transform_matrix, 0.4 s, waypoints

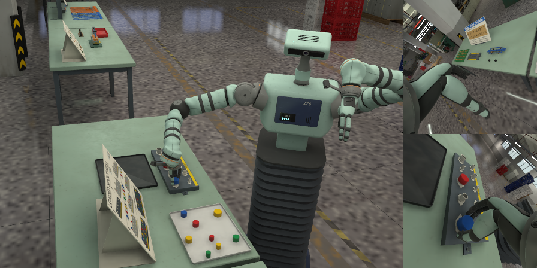R 292 -495 48, 0 0 -100, -100 5 0, 42, tips 12 12 105, 18 66 105, 4 66 105. L 522 120 484, 0 0 -100, -100 0 0, 81, tips 13 10 103, 18 -89 104, 3 -90 105. Base. Camera 1806 -103 1056, -88 -16 -44, -20 98 4
right matrix: -0.045 -0.999 0.004 0.292 -0.999 0.045 0.001 -0.495 -0.001 -0.004 -1.000 0.048; gripper: 0.042; thumb: 0.012 0.012 0.105; index: 0.018 0.066 0.105; middle: 0.004 0.066 0.105
left matrix: 0.000 -1.000 0.000 0.522 -1.000 0.000 0.003 0.120 -0.003 0.000 -1.000 0.484; gripper: 0.081; thumb: 0.013 0.010 0.103; index: 0.018 -0.089 0.104; middle: 0.003 -0.090 0.105
base: 0.000 0.000 0.000

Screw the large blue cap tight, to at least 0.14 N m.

right matrix: -0.045 -0.999 0.003 0.292 -0.999 0.045 0.002 -0.494 -0.002 -0.003 -1.000 0.048; gripper: 0.040; thumb: 0.012 0.015 0.105; index: 0.018 0.064 0.105; middle: 0.004 0.064 0.105
left matrix: 0.000 -1.000 0.001 0.523 -1.000 0.000 0.003 0.120 -0.003 -0.001 -1.000 0.484
